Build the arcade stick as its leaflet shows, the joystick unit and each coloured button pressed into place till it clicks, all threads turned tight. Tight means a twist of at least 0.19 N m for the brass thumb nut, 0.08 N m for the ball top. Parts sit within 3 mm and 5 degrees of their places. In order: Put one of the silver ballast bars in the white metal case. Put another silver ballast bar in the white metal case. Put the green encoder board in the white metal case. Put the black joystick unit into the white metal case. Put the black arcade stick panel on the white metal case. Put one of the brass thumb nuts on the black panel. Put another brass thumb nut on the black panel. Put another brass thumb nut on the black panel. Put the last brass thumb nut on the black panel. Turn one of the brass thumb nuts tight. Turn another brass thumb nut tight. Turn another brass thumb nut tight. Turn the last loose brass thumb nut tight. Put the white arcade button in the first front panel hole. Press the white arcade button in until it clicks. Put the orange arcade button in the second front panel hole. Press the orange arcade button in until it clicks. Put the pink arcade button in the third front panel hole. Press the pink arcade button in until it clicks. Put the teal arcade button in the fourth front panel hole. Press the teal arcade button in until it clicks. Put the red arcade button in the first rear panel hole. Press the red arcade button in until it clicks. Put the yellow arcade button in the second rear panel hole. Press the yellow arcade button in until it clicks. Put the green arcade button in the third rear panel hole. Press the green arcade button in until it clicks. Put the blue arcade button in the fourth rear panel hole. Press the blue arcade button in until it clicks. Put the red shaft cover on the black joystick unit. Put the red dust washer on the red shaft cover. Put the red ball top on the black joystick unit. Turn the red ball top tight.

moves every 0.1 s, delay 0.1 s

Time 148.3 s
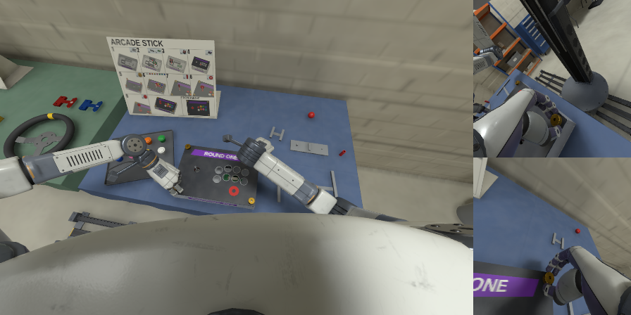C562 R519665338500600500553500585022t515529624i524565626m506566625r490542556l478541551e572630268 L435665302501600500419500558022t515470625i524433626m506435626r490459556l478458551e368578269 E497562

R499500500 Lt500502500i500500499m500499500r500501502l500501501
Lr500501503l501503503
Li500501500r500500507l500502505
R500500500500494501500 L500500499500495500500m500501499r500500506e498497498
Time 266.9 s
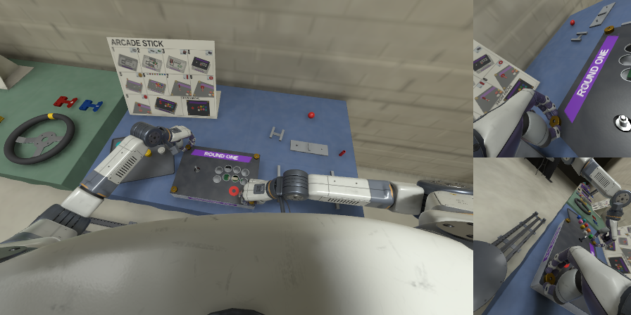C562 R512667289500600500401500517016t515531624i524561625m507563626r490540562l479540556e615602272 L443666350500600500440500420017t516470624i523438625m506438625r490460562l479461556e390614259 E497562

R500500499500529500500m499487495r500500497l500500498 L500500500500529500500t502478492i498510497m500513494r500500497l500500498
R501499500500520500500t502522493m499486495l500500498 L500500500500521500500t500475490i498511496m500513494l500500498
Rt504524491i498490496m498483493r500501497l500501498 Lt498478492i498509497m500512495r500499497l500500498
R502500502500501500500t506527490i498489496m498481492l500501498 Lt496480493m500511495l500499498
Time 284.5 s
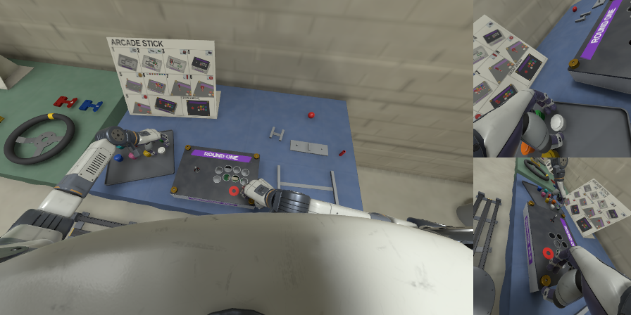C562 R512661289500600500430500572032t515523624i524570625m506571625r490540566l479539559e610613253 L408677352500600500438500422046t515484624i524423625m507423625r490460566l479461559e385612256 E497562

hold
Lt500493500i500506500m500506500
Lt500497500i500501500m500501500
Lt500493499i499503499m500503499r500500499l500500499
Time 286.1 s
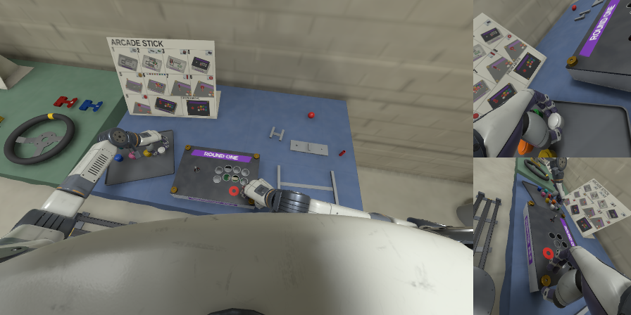C562 R512661289500600500430500572032t515523624i524570625m506571625r490540566l479539559e610613253 L408677352500600500438500422027t516474624i524432625m506432625r490460562l479460555e385612256 E497562

Lr500500497l500500498
L500494500
L500484500r500499497l500499498
L502469499
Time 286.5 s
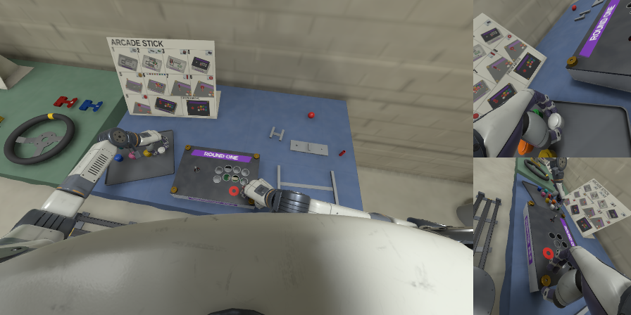C562 R512661289500600500430500572032t515523624i524570625m506571625r490540566l479539559e610613253 L408676352500600500438500422027t515474624i524432625m507432625r490460559l479460553e384611255 E497562

L505455497
L514450492r499499499l500499499
L525453485
L537466478
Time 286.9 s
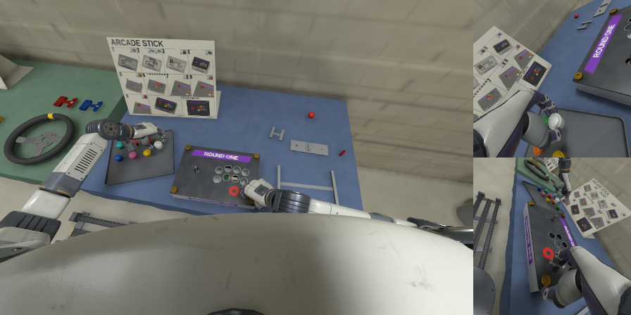C562 R512661289500600500430500572032t515523624i524570625m506571625r490540566l479539559e610613253 L412658350500600501438500422027t515474624i524432625m507432625r490459557l478459551e378605252 E497562

L544480474r500498499
L550490471
L551496470
L551497471
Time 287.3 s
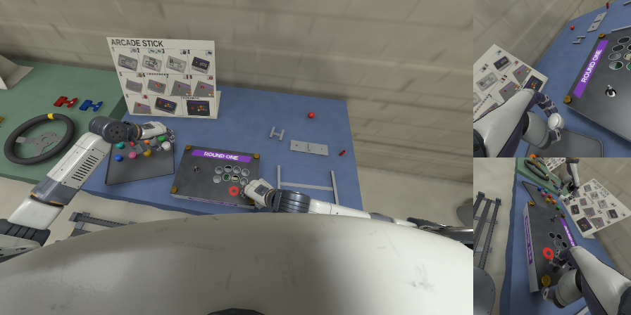C562 R512661289500600500430500572032t515523624i524570625m506571625r490540566l479539559e610613253 L430650340500600500438500422027t515474624i524432625m507432625r490457556l478458551e378607248 E497562

L551498471
L551499471
L552499470
L551498470
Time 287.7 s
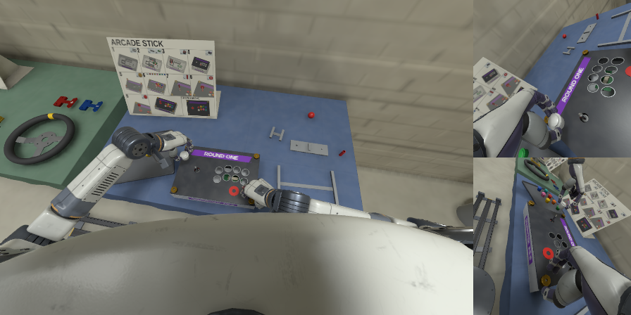C562 R512661289500600500430500572032t515523624i524570625m506571625r490540566l479539559e610613253 L451650328500600500438500422027t515474624i524432625m507432625r490457556l478458551e386615246 E497562

L551498470
L549505472
L544516475
L532524482
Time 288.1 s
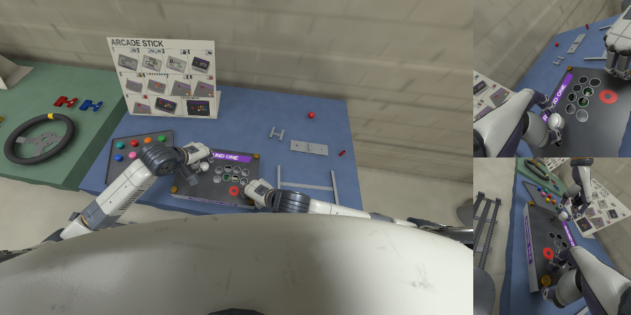C562 R512661289500600500430500572032t515523624i524570625m506571625r490540566l479539559e610613253 L471651316500600500438500422027t515474624i524432625m507432625r490457556l478458551e397624244 E497562

L517527490
L506521496
L500511499
hold
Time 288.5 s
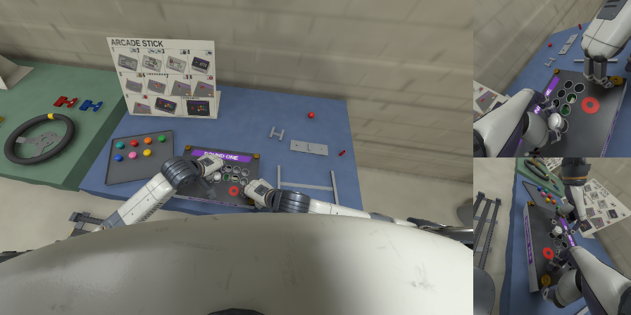C562 R512661289500600500430500572032t515523624i524570625m506571625r490540566l479539559e610613253 L478660312500600500438500422027t515474624i524432625m507432625r490457556l478458551e401626240 E497562

hold
L500500500
hold
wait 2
L499506501
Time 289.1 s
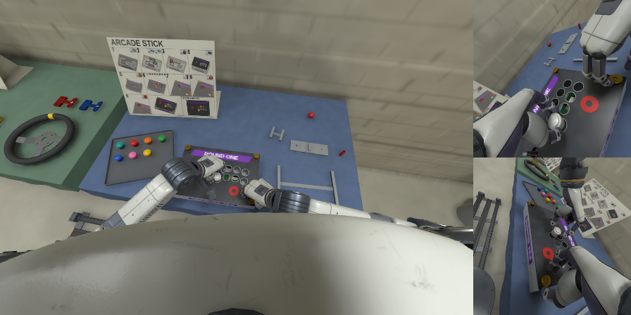C562 R512661289500600500430500572032t515523624i524570625m506571625r490540566l479539559e610613253 L478660312500600500438500422027t515474624i524432625m507432625r490457556l478458551e401626240 E497562

L498513502
L498516501
L499514500
L499509500
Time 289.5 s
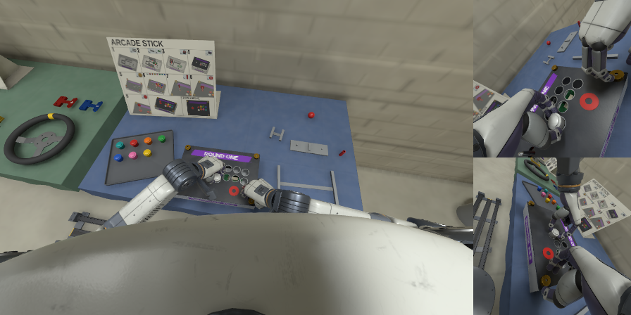C562 R512661289500600500430500572032t515523624i524570625m506571625r490540566l479539559e610613253 L477664313500600500438500422027t515474624i524432625m507432625r490457556l478458551e401626239 E497562

L500504500
hold
hold
hold
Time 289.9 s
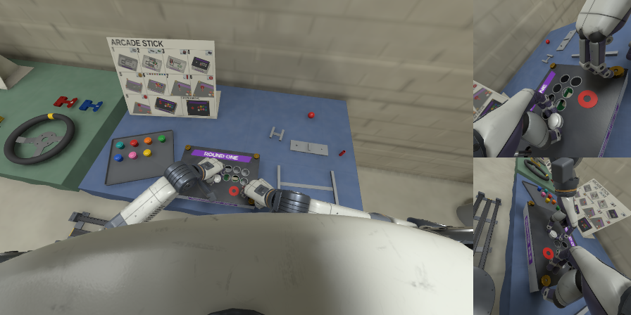C562 R512661289500600500430500572032t515523624i524570625m506571625r490540566l479539559e610613253 L477667313500600500438500422027t515474624i524432625m507432625r490457556l478458551e401626239 E497562

Lt500494499i500504499m500503499
Lt500501500i500501500m500501500
Lt500502500i500498500m500498500
Lt500504500i500495500m500496500
hold
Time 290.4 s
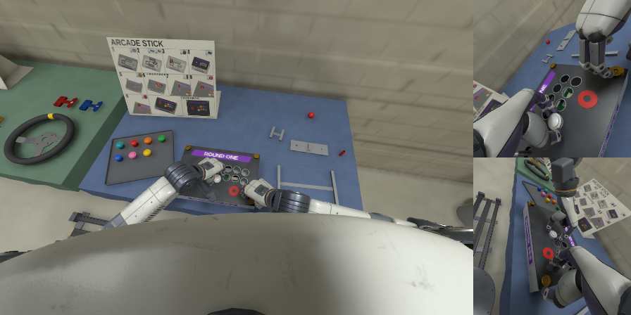C562 R512661289500600500430500572032t515523624i524570625m506571625r490540566l479539559e610613253 L477667313500600500438500422031t515476624i524431626m507430625r490457556l478458551e401626239 E497562

Lt500502500r500501501l500500501
Lt500501500r500502504l501502503
Lt500501500r500501503l501503504
L500496500m500499500r500501506l500501503
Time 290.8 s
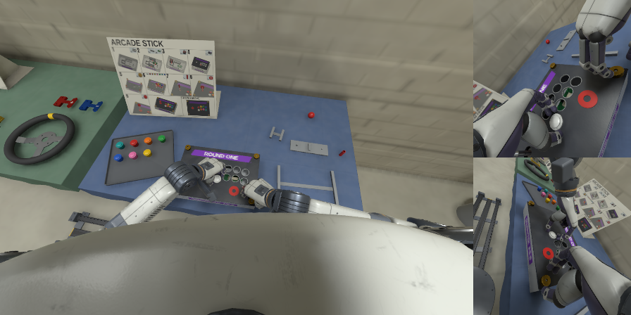C562 R512661289500600500430500572032t515523624i524570625m506571625r490540566l479539559e610613253 L477667313500600500438500422036t515478624i524427625m507427625r490458557l478459552e401626239 E497562

L501490501l500500502
L505488506r500500502l500500502
L512492514r500500502
L514499516r500500502l500500502
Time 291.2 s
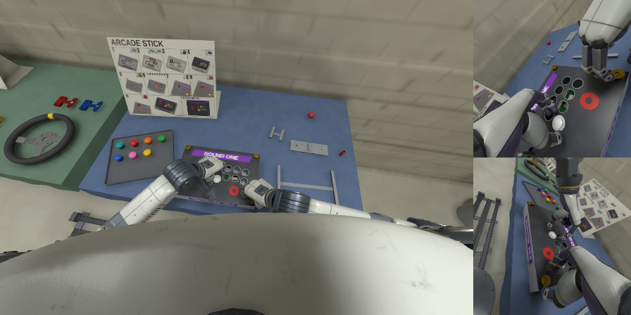C562 R512661289500600500430500572032t515523624i524570625m506571625r490540566l479539559e610613253 L478663314500600500438500422037t515479624i524427625m507427625r490459562l478461556e403627242 E497562

L510506511
L504510505r500500502l501500502
L501512501
L499511500r500501501
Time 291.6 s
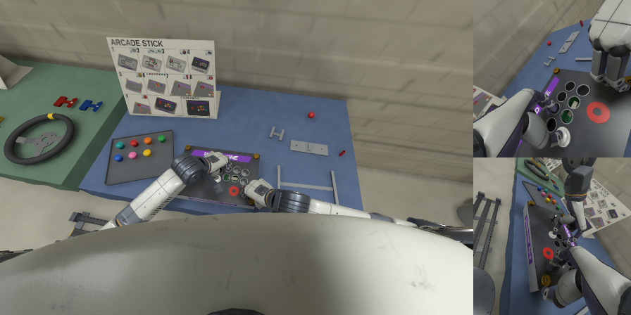C562 R512661289500600500430500572032t515523624i524570625m506571625r490540566l479539559e610613253 L482665319500600500438500422039t515480624i524427625m507426625r490459565l478461558e406628245 E497562

L499511499r500501501l500500501
hold
hold
Lt501498501
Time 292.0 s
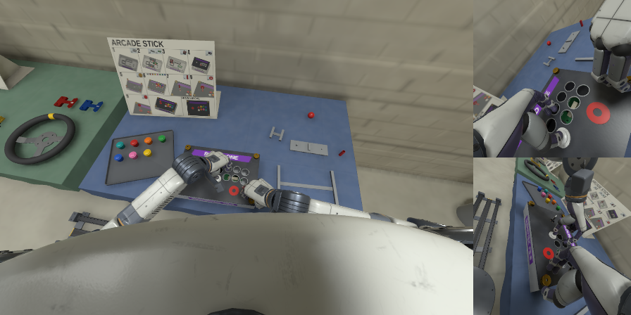C562 R512661289500600500430500572032t515523624i524570625m506571625r490540566l479539559e610614253 L482665319500600500438500422039t515481624i524427625m507426625r490460566l479461559e406628246 E497562

hold
hold
R504497508500503500500 L499501499t501498501
R510492516500507500500 L497490500t501502501i500496500m500496500
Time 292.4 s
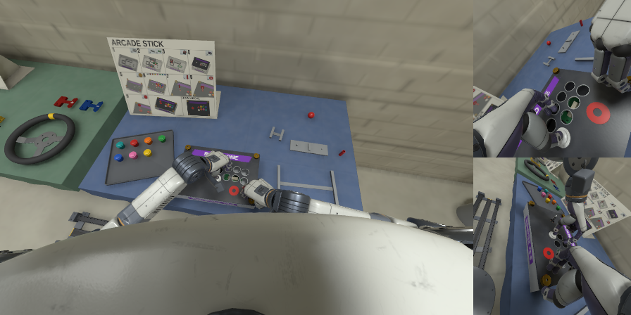C562 R512661289500600500430500572032t515523624i524570625m506571625r490540566l479539559e610614253 L482665319500600500438500422039t515480624i524427625m507426625r490460566l478461559e406628246 E497562

R517486526500511500500 L492473504t501504501
R522482534500514499500 L484461509t500504500
R525479539500517499500 L471471515
R527478541500518500500 L460488521
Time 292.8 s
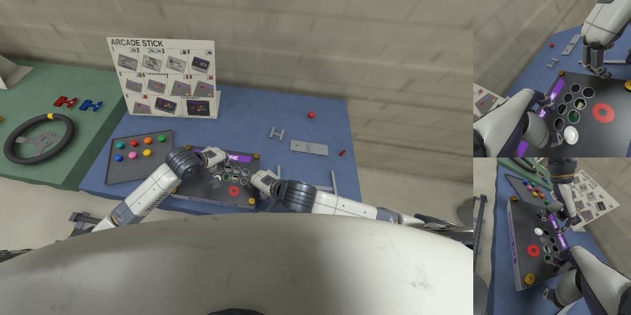C562 R518656298500600500441500581032t515523624i524570625m506571625r490540566l479539559e612611255 L479656320500600500438500422044t515482625i524423625m507423625r490460566l478461559e403626248 E497562

R528477542501518500500 L452501525
R527478541500517500500e505490515 L452505526
R526479540500517499500e503491517 L452507526
R524482537500516499500 L452507526
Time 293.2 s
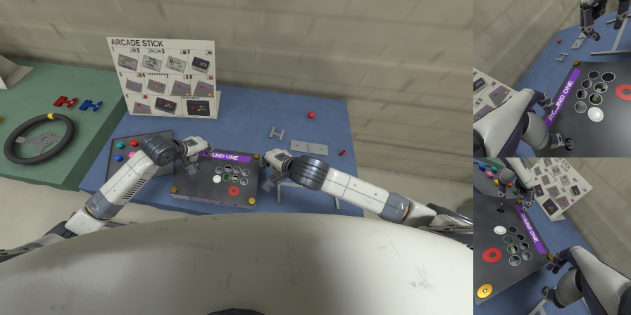C562 R529647315500600500462500593032t515523624i524570625m506571625r490540566l479539559e615607259 L461654329500600500438500422046t515483625i524423625m507423625r490460566l479461559e392619250 E497562

R517493526500512500500 L451508526e483485502
R510505514500507500500 L452508525
R504507506 L452507525
R501503502 L452506525
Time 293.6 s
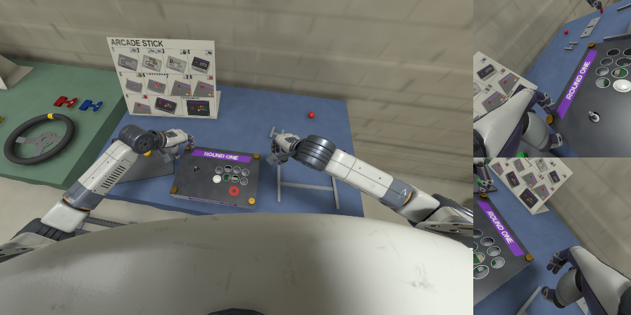C562 R536644326500600500480500598032t515523624i524570625m506571625r490540566l479539559e615606263 L439657341500600500438500422046t515483625i524423625m507423625r490460566l479461559e383611251 E497562

L452507525
L451508525
L452508526
L452507525
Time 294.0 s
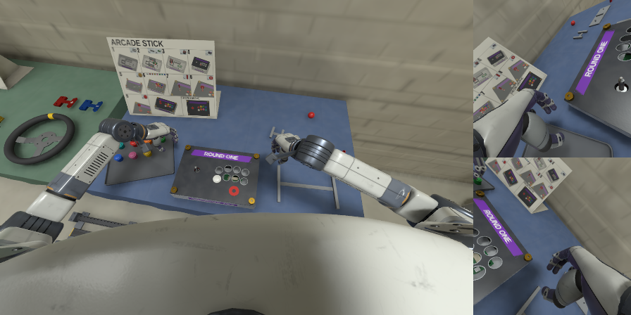C562 R536644327500600500480500598032t515523624i524570625m506571625r490540566l479539559e615606263 L419660351500600500438500422046t515483625i524423625m507423625r490460566l479461559e380607256 E497562

L452507525
L453507525
L453508525
L457509523
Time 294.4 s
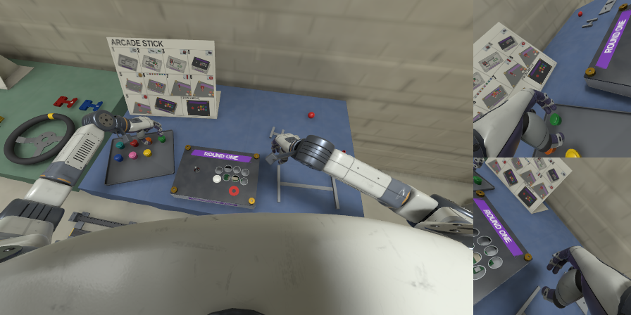C562 R536644327500600500480500598032t515523624i524570625m506571625r490540566l479539559e615606263 L400663361501600500438500422046t515483625i524423625m507423625r490460566l479461559e382605265 E497562

L469512516
L483515509
L494511503
L499505501500499501500
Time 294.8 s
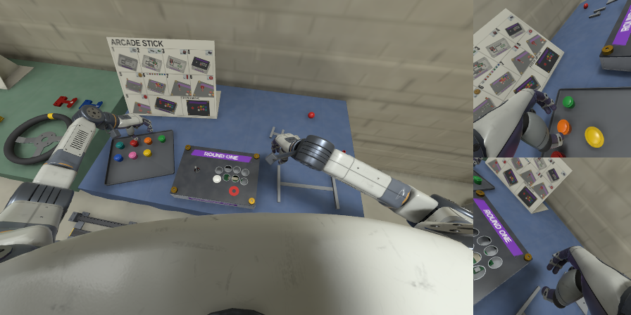C562 R536645327500600500480500598032t515523624i524570625m506571625r490540566l479539559e615606263 L389668367501600500438500422046t515483625i524423625m507423625r490460566l479461559e386604272 E497562

hold
hold
hold
hold
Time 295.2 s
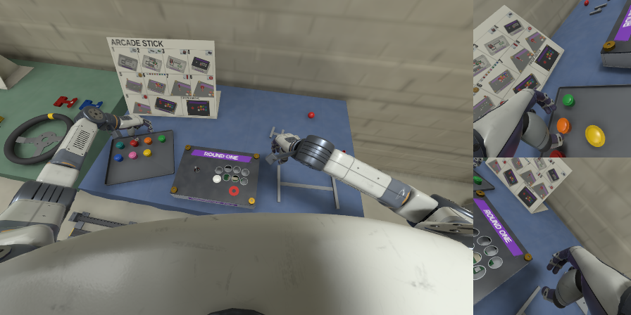C562 R536645327500600500480500598032t515523624i524570625m506571625r490540566l479539559e615606263 L389669367500600500438500421046t515483625i524423625m507423625r490460566l479461559e386604272 E497562

hold
L499509499
L498518498
L499523498
L500520499
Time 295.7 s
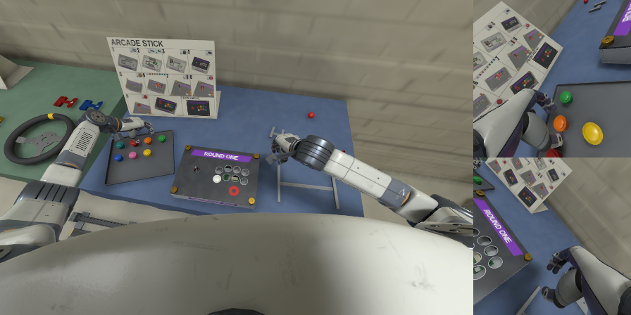C562 R536645327500600500480500598032t515523624i524570625m506571625r490540566l479539559e615606263 L388674366500600500438500421046t515483625i524423625m507423625r490460566l479461559e388606273 E497562

L500512500
L501504500
hold
Lt500493499i500506500m500506500
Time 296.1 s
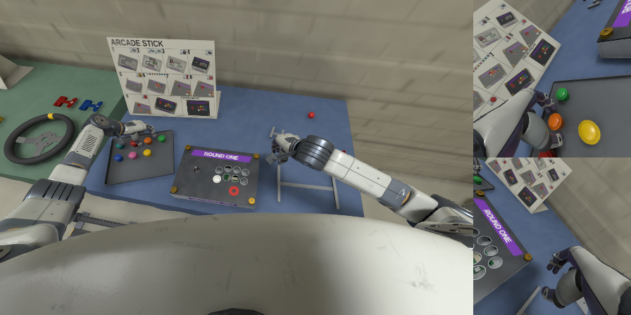C562 R536645327500600500480500598032t515523624i524570625m506571625r490540566l479539559e615606263 L389677366500600500438500421046t515483625i524423625m507423625r490460566l479461559e389606273 E497562

Li500512500m500512500
hold
Lt500496500i500506500m500505500
Lt500501500i499501500m499500500
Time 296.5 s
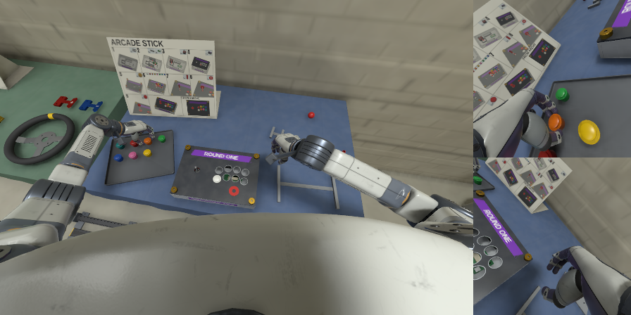C562 R536645327500600500480500598032t515523624i524570625m506571625r490540566l479539559e615606263 L389677366500600500438500421030t515478624i524434626m507433625r490460566l479461559e389606273 E497562

Lt500494499i499502499m500502499r500500499l500500499
Lt501489497i499505498m500505498r500500497l501500497
Lt501486497i499506498m500506498
Lr500500497
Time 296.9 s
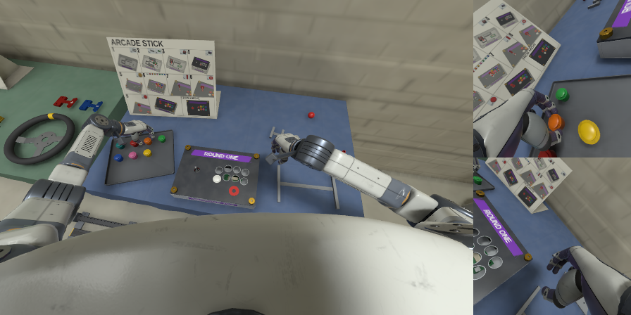C562 R536645327500600500480500598032t515523624i524570625m506571625r490540566l479539559e615606263 L388677366500600500438500421028t515476624i524434625m507433625r490460564l479461557e389606273 E497562

Li499508499m499507498r500500497l501500498
Ll500500498
Lr500500497l500500498
Lt501487497i499507498m500506498r500500497l500500498
